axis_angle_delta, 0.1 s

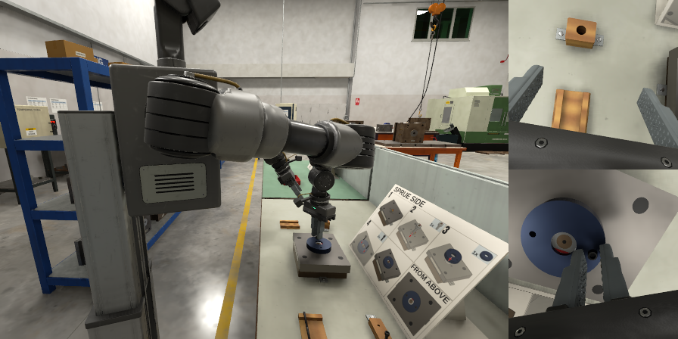R 505 35 96, 0 0 -100, -25 97 0, 16. L 550 264 172, 53 -24 -82, -41 -91 1, 98. Base. Camera 68 -622 515, 28 93 -23, 96 -29 0

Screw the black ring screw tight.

right position: 0.0 0.0 0.0; rotation: 0.00 0.00 1.00 5.8
left position: 0.0 0.0 0.0
base: 0.0 0.0 0.0
